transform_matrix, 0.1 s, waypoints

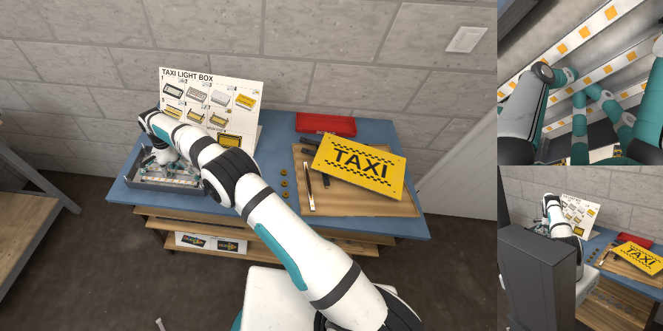R 526 571 22, -3 -1 -100, 100 3 -3, 14, tips 0 -17 147, 109 -36 132, 8 11 146, -9 11 146, -107 -34 134. Base. Head 8 53. Camera 16 201 796, 59 8 -80, 14 -99 0
matrix: -0.026 0.999 -0.027 0.526 1.000 0.026 -0.006 0.571 -0.005 -0.027 -1.000 0.022; gripper: 0.014; thumb: 0.000 -0.017 0.147; index: 0.109 -0.036 0.132; middle: 0.008 0.011 0.146; ring: -0.009 0.011 0.146; little: -0.107 -0.034 0.134
base: 0.000 0.000 0.000
head: 0.140 0.926

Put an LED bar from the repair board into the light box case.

gripper: 0.000; thumb: 0.000 -0.001 0.138; index: 0.112 -0.037 0.129; middle: 0.004 0.001 0.140; ring: -0.005 0.001 0.140; little: -0.110 -0.035 0.131
head: 0.138 0.926
